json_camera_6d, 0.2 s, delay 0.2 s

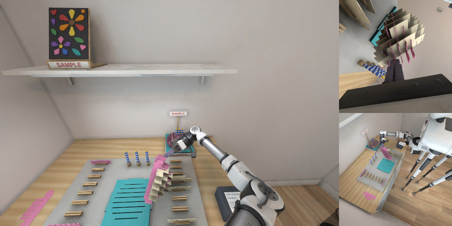R -29 233 592, -81 52 -28, 13 -31 -94, 1. Base. Camera 656, 0 -87 -49
{"arm": {"position": [-0.029, 0.233, 0.592], "rotation": [0.576, 0.796, -0.188, 0.127, -0.314, -0.941], "gripper": 0.001}, "base": [0.000, 0.000, 0.000]}

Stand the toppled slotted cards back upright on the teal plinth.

{"arm": {"position": [-0.044, 0.227, 0.587], "rotation": [0.641, 0.753, -0.149, 0.150, -0.314, -0.938], "gripper": 0.000}, "base": [0.000, 0.000, 0.000]}
